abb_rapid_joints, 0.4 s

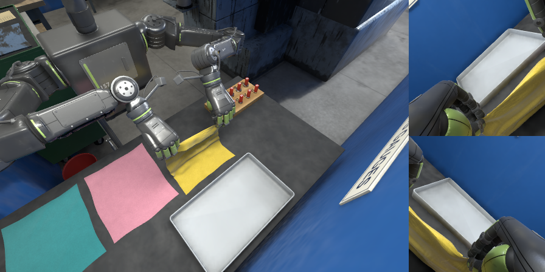R joints 105 24 -95 118 -119 82 -91, 451 -4 176, 8 2 -100, 98 16 8, 0, tips 16 38 124, 21 51 125, 5 47 126, -12 47 122, -27 49 109. L joints 69 56 -57 128 57 -87 55, 451 188 154, 4 -1 -100, -99 16 -4, 0, tips 16 -43 122, 20 -57 125, 4 -54 124, -13 -52 121, -28 -54 109. Torso joints 399. Base. Camera 755 -117 705, -44 35 -83, 64 77 -1
T_ROB_R: MoveAbsJ [105.4,24.4,-94.7,118.2,-118.6,81.8,-91.2], vmax, fine, tool0;
T_ROB_R: g_MoveTo 0.0;
T_ROB_R: Set_thumb [15.7,38.3,123.6];
T_ROB_R: Set_index [21.1,50.9,125.2];
T_ROB_R: Set_middle [4.9,47.5,125.7];
T_ROB_R: Set_ring [-12.4,47.0,121.7];
T_ROB_R: Set_little [-27.1,49.3,109.4];
T_ROB_L: MoveAbsJ [69.1,55.9,-56.9,128.5,57.0,-87.1,54.9], vmax, fine, tool0;
T_ROB_L: g_MoveTo 0.0;
T_ROB_L: Set_thumb [16.0,-43.4,121.7];
T_ROB_L: Set_index [20.4,-56.5,124.7];
T_ROB_L: Set_middle [4.0,-54.1,123.9];
T_ROB_L: Set_ring [-12.5,-51.9,121.5];
T_ROB_L: Set_little [-28.1,-54.2,109.1];
Set_torso [398.9];
Set_base [0.0,0.0,0.0];

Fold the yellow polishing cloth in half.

T_ROB_R: MoveAbsJ [103.5,24.1,-96.1,122.7,-120.2,83.2,-86.9], vmax, fine, tool0;
T_ROB_R: Set_thumb [16.8,53.2,118.1];
T_ROB_R: Set_index [20.2,42.1,121.7];
T_ROB_R: Set_middle [4.9,42.5,122.9];
T_ROB_R: Set_ring [-12.4,46.9,121.7];
T_ROB_R: Set_little [-27.0,49.2,109.4];
T_ROB_L: MoveAbsJ [66.5,58.3,-58.7,132.3,56.8,-86.1,56.5], vmax, fine, tool0;
T_ROB_L: Set_thumb [16.8,-52.1,118.2];
T_ROB_L: Set_index [20.3,-49.2,122.2];
T_ROB_L: Set_middle [4.2,-51.8,122.9];
T_ROB_L: Set_ring [-12.5,-52.4,121.5];
T_ROB_L: Set_little [-28.0,-54.2,109.1];
Set_base [-0.1,0.2,0.0];
